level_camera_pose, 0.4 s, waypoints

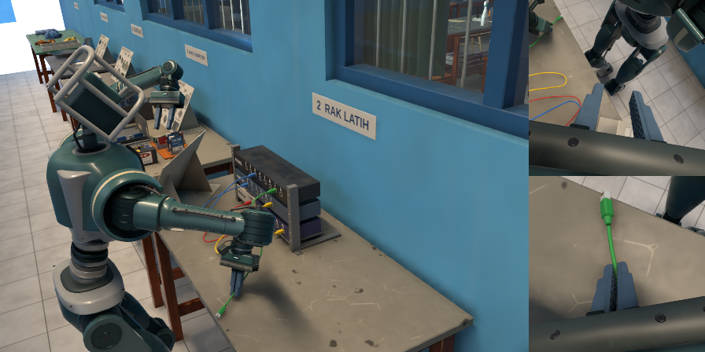R -151 938 1243, -20 90 -40, -90 -1 45, 4. L -384 527 1643, -16 76 -62, -97 -1 24, 34. Base. Camera 1742, -3 41 91, 100 7 0
R462735561480590460410499545004 L404632661484576438403499524034 B500500500

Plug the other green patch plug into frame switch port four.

R462735560480590461411500545026
